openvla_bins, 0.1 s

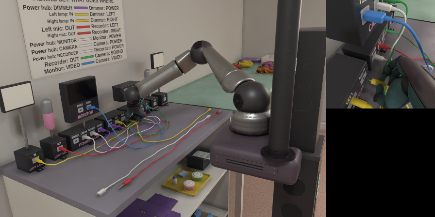R -174 68 1445, -44 77 47, 54 -19 82, 0, tips 18 35 106, 18 56 108, 7 45 63, -10 44 56, -22 42 51. Base. Camera 519, -5 -95 -30

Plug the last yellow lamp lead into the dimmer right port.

126 127 130 130 131 123 0 128 128 128 128 128 128 128 128 128 128 128 128 128 128 128 128 128 128
